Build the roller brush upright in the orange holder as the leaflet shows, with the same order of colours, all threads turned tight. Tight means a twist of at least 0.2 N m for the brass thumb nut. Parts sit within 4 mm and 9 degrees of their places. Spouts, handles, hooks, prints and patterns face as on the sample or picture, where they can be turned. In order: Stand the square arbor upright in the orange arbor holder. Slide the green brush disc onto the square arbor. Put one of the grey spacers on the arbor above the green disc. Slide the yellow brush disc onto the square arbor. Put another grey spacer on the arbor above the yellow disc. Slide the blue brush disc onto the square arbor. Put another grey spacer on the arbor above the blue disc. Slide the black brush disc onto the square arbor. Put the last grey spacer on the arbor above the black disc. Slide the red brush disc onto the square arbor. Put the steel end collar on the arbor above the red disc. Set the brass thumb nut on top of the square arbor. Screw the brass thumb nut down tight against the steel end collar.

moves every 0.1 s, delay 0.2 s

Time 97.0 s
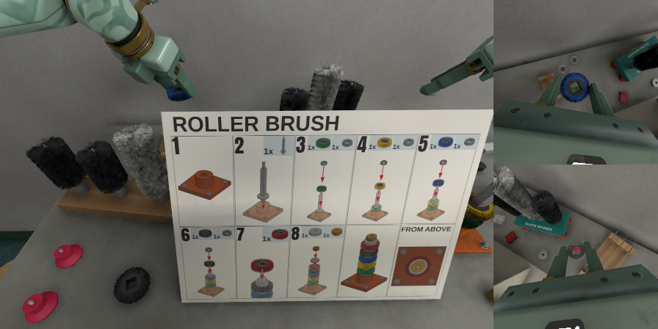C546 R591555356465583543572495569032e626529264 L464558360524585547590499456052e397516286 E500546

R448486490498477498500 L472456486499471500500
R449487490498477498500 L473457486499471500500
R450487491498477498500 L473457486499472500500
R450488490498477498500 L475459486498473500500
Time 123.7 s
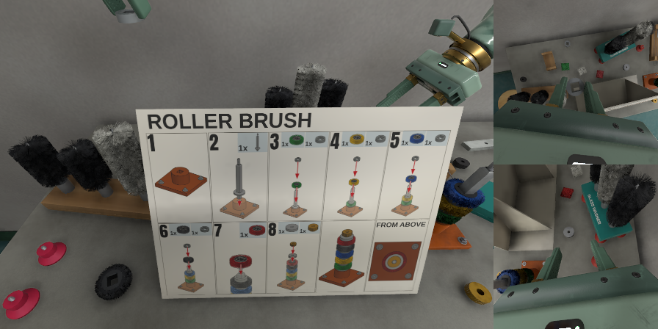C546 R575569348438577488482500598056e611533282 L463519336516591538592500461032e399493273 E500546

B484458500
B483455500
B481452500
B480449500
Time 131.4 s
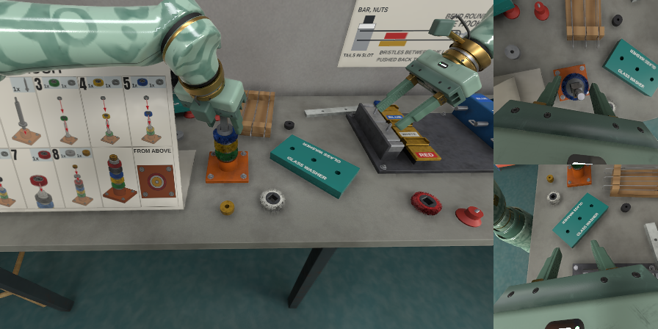C546 R575569348438577488482500598056e611533283 L489575348516591537592500461055e415518295 E500546

L495468485
L494462482499499500511
L493457479
L493453476499499500509
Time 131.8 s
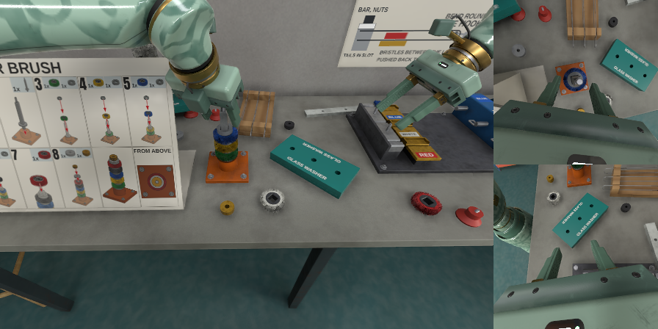C546 R575569348438577488482500598056e611533282 L487566344516591538592500461055e412513293 E500546

L493451474499498500500
L490452473499498500507
L480457474498496500500
L467466477497493500500
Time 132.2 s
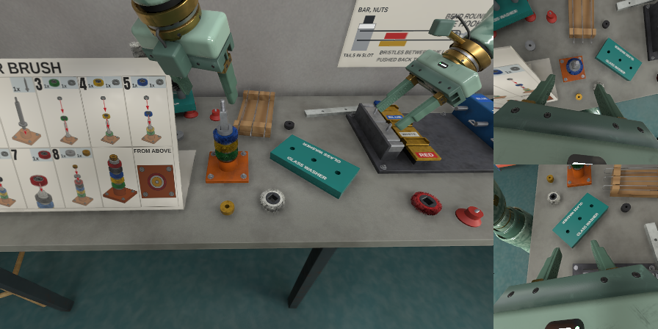C546 R575569348438577488482500598056e611533283 L484546335515592537593500463075e409502286 E500546

L455479483496490499500
L447491487495489499500
L444498490494488499500
L444500491494488500500
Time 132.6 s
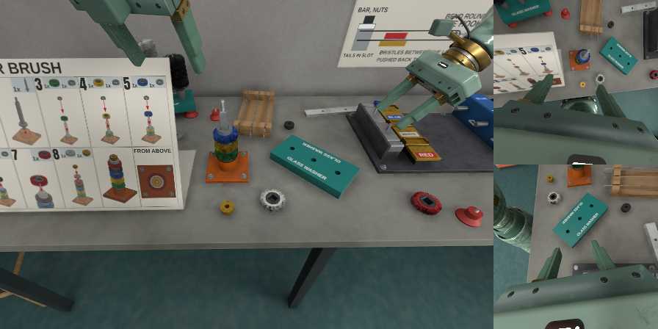C546 R575569348438577488482500598056e611533283 L468531325512593535597498474082e396497274 E500546

L443501491495488500500
L443501491495488500500
L443501491494488499500
L443500491494488499500e477516478
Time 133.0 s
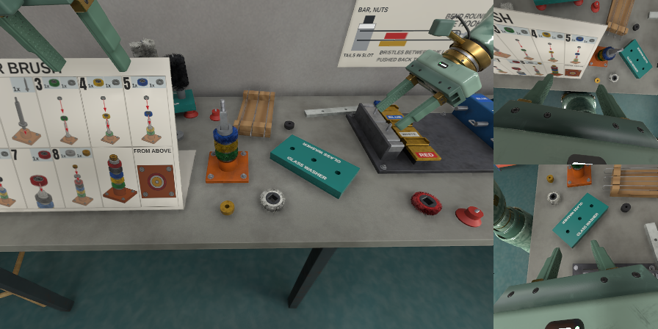C546 R575569348438577488482500598056e611533282 L447531322508595530599495489082e385500265 E500546

L443500491495488500500e480519482
L443501491495488500500e482517481
L443501491495488500500e485515482
L443501490495487500500
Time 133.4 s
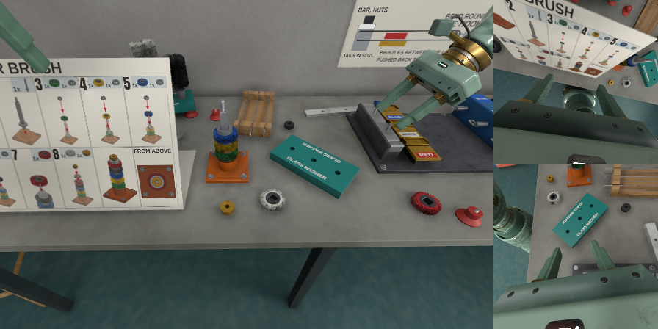C546 R575569348438577488482500598056e611533283 L423531318505597524600494507082e375507256 E500546

L443501491495487500500
L443501491494488500500
L443501491494488500500
L443500491495488500500
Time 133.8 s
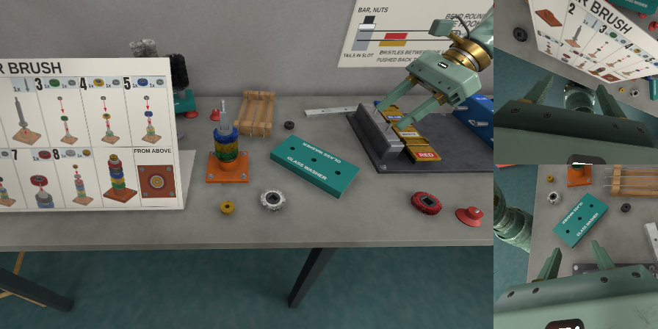C546 R575569348438577488482500598056e611533282 L395531314502599517596494528082e368513246 E500546

L443500491495488501500
L443501491495488501500
L444501491495487500500
L445504491495487500500
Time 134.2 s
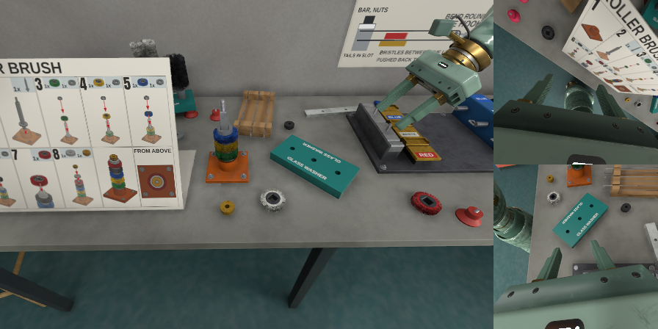C546 R575569348438577488482500598056e611533283 L374531311500599510590495542082e367513242 E500546

L448514495495489501500
L456527499496491501500
L471541505497494501500
L484550510499497501500
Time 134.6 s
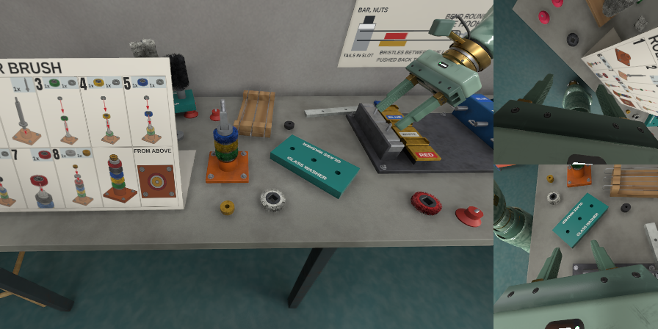C546 R575569348438577489482500598056e611533283 L349535308500600502581498559082e368513244 E500546

L492554512500498501500
L494554513500498501500
L495554513
L495554513500499501500
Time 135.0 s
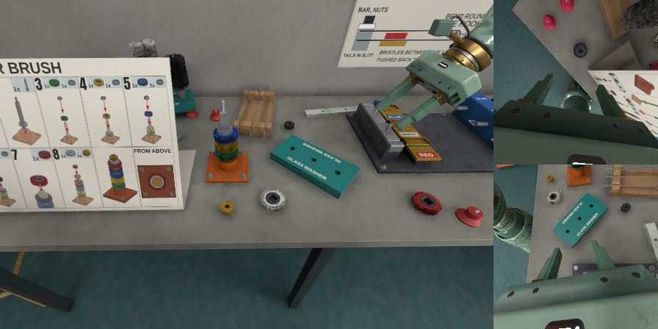C546 R575569348438577488482500598056e611533282 L343554312500600500578499563082e366521246 E500546

L495553512
L495549511500499500500
L496538509
L497526506501499501500
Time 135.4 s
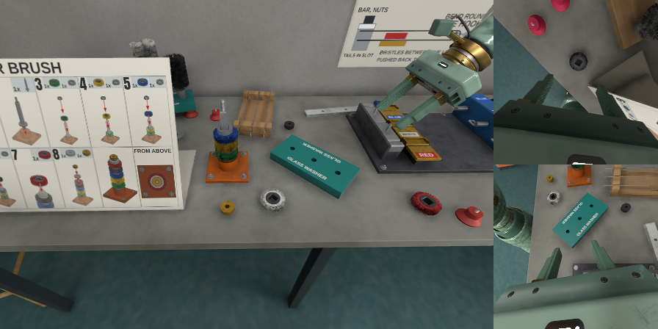C546 R575569348438577488482500598056e611533282 L341577317500600500577500564082e365529249 E500546

L498513503
L499505500
L500501500500500500500
hold
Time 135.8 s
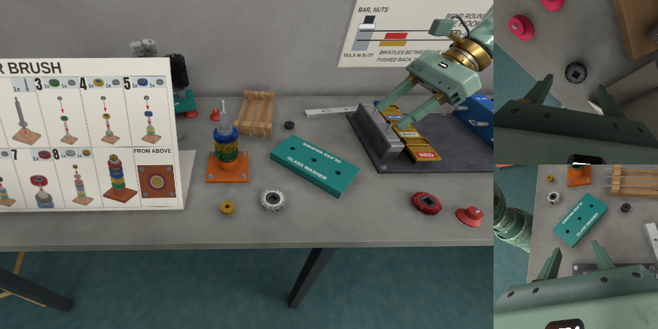C546 R575569348438577488482500598056e611533282 L340590320500600500576501564082e366533252 E500546

hold
L500501499500500500494
L500510499
L501520500
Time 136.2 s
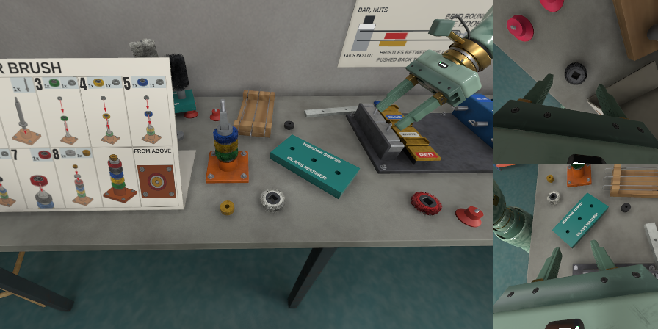C546 R575569348438577488482500598056e611533283 L340590320500600500577501564082e366533252 E500546

L501525500501500500500
L501525500
L500520499
L500513500
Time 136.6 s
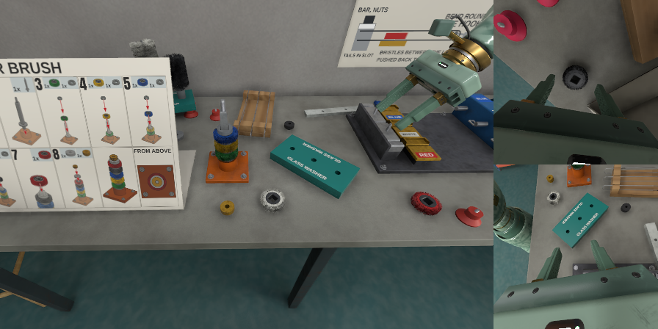C546 R575569348438577488482500598056e611533282 L340598320500600500576500564076e366535252 E500546

L500506500
hold
hold
L500499499500500500472
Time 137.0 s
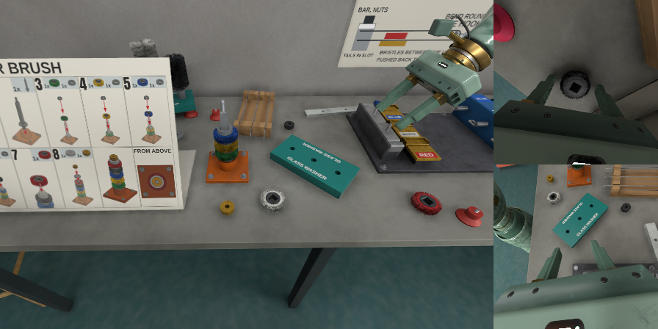C546 R575569348438577488482500598056e611533282 L340604320500600500577500564076e366538253 E500546

hold
hold
hold
hold
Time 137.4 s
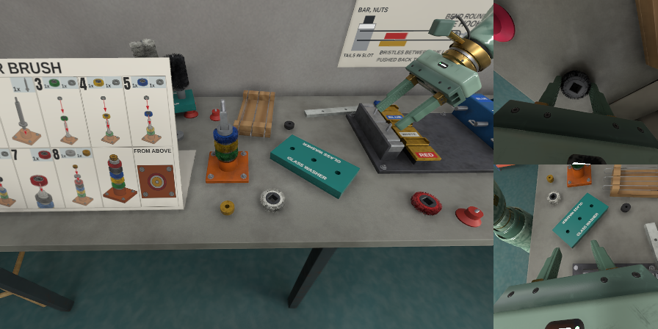C546 R575569348438577488482500598056e611533283 L340604320500600500577500564052e366538253 E500546

hold
L500488500
L501476498
L505468492500504499500
L511465485500508499500
L518466475499515500500
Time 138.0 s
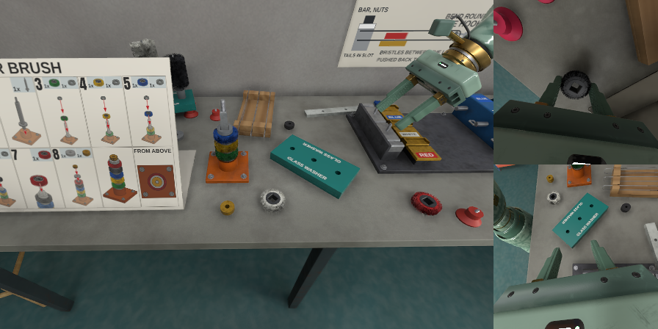C546 R575569348438577488482500598056e611533282 L341598320500600500577500564052e366536252 E500546

L526470467499521500500
L532473469500525499500
L535475477500528499500
L536479489499530500500
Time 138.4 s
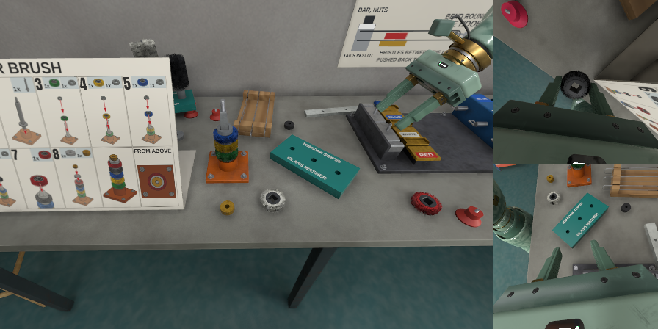C546 R575569348438577488482500598056e611533283 L349583309500600501590500543052e362535239 E500546

L537482498499531500500
L537485503499531500500
L537486506499530500500
L537486507500530499500
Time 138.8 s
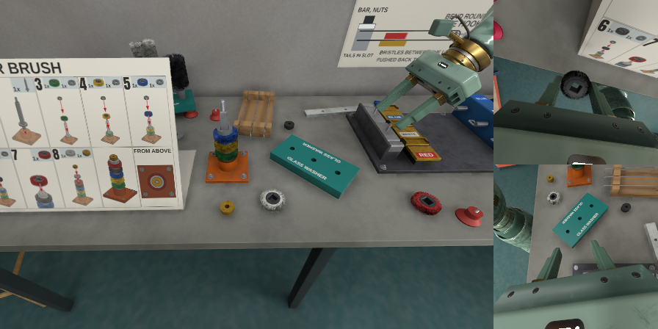C546 R575569348438577488482500598056e611533283 L365575305500600501600500500052e361536233 E500546

L537486507500530499500
L540486506500529500500
Re500499500 L544486505500527500500e505485516
L548486503500521499500
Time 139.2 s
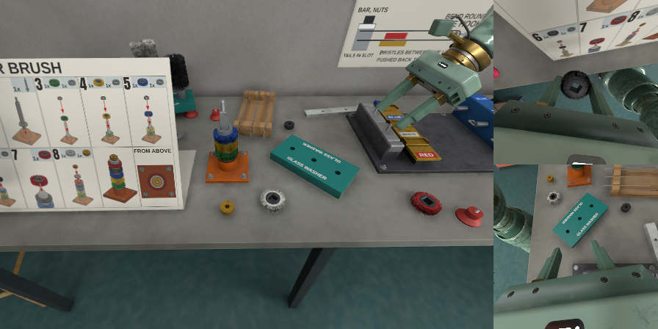C546 R575569348438577488482500598056e611533283 L381569308500600500590500456052e362533239 E500546

L552486500500513499500
L554488498500506499500
L554489497
L554490496
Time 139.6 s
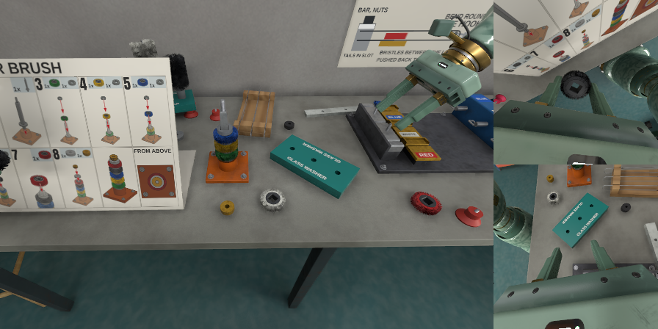C546 R575569348438577488482500598056e611533283 L405563309500600500574500433052e366525250 E500546

L554490496500500500500
L555489498500502500500e522483532
L555488500500505499500e524482531
L554487503500510499500
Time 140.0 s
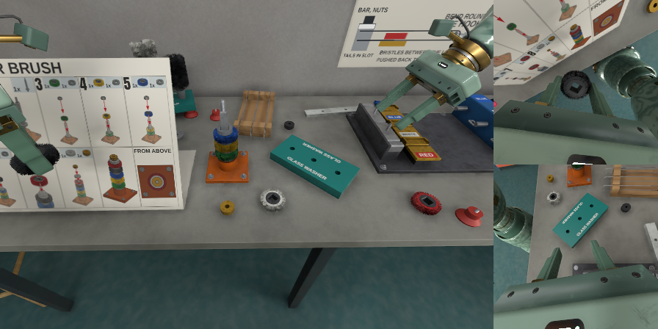C546 R575569348438577488482500598056e611533283 L426559308499600500573500432052e371521259 E500546

L553486506500516499500
L553485508501520499500
L553485511501522499500
L550487518501521499500
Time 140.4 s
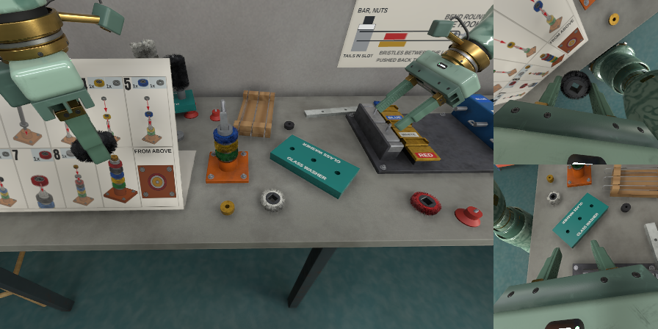C546 R575569348438577488482500598056e611533283 L452553310500600500555500417052e388511277 E500546

L545491527501518499500
L536496538500512499500
L528501546500506500500
L521504550
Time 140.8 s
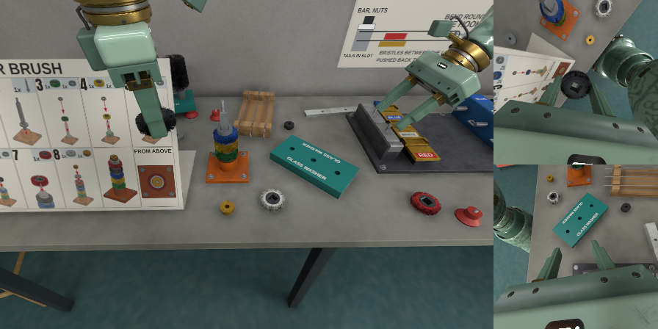C546 R575569348438577489482500598056e611533283 L470549318500600499532499405052e403507285 E500546

L516505550502500499500
L511504540
L507503527
L503501515
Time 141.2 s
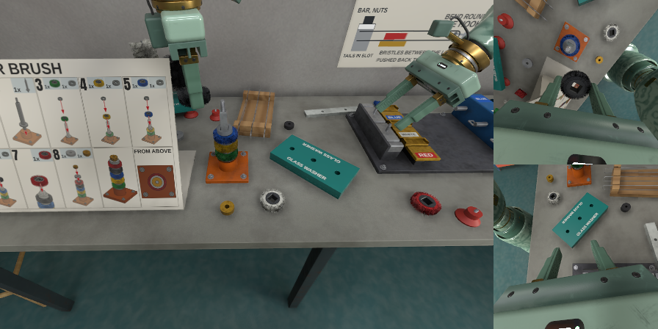C546 R575569348438577488482500598056e611533282 L479552340500600499529499404052e424507294 E500546

L501500507
hold
hold
hold
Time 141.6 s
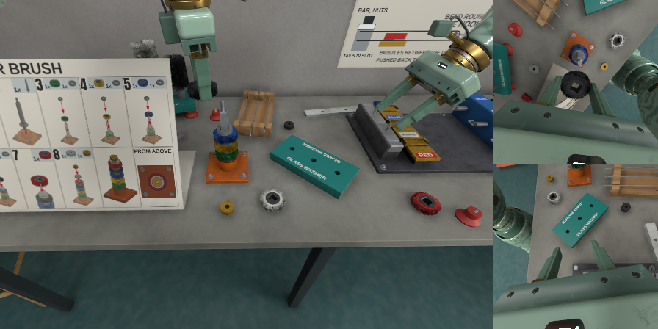C546 R575569348438577488482500598056e611533283 L480552344501600500529500404052e427508295 E500546

L508501503500499501500
L517503506
L521507507
L517510506501499500500
L509512504
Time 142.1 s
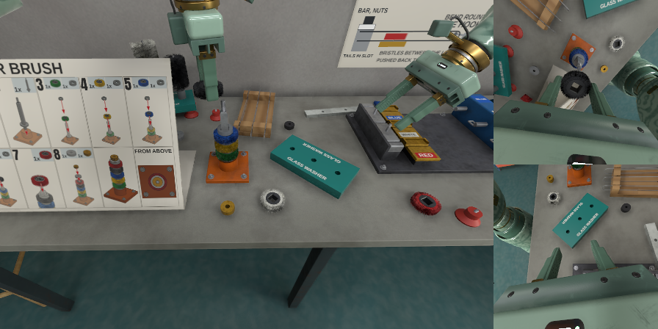C546 R575569348438577488482500598056e611533283 L484553346500600499530500405052e433508296 E500546

L503513501
L500514500
L500515499
L500517499
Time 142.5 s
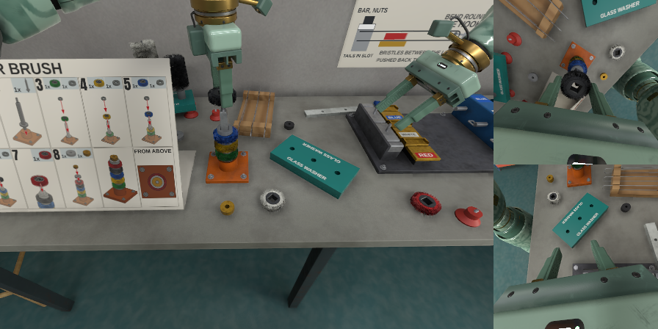C546 R575569348438577488482500598056e611533283 L489559348500600500531500405052e436512298 E500546

L500519499
L499521500
L499521500
L499516500
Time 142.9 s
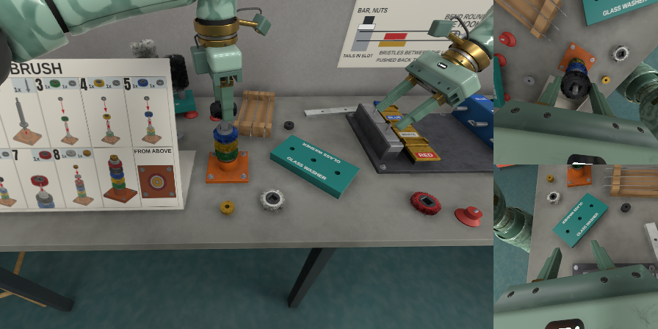C546 R575569348438577488482500598056e611533283 L489566348500600500531500405052e435516299 E500546

L500510500
L500504500
hold
hold
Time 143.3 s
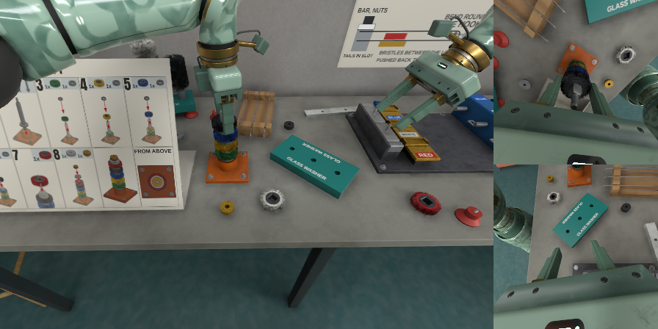C546 R575569348438577488482500598056e611533283 L489573348500600500531500405052e434520300 E500546

R500490499500507500500 L500501500500500500523
R500478498499515499500 L500499500
R500468497499522499500 L500489500
R500463496499525499500 L500477499
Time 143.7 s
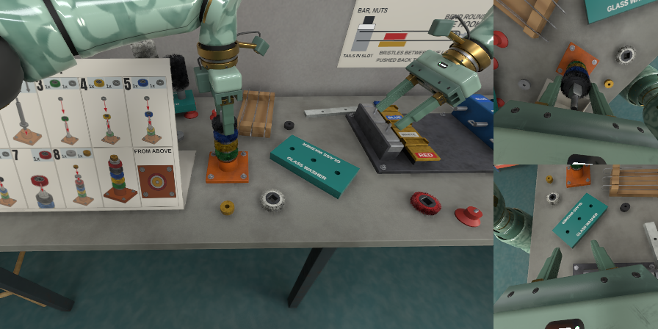C546 R575568348437577491486500599056e612532281 L489573347500600500531500405052e434520300 E500546

R501468495500521499500 L500467499
R501477497500515500500 L500462499
R500488499499509500500 L500461502502496497500
R500495499 L500461506504492494496
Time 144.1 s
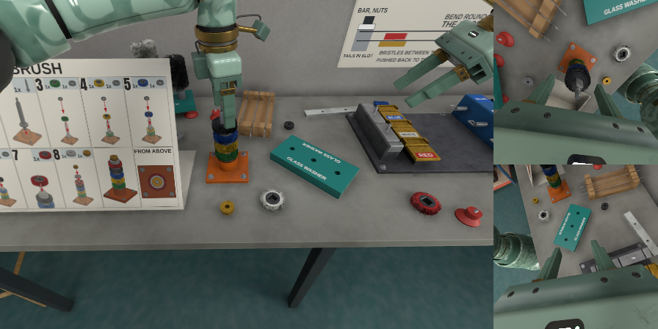C546 R575554347440579511518501598056e620529273 L489565348500600500531500405075e435515299 E500546

L499466512508487490500
L499472516510482486497
L498475518511480484500
L498475519512479484497
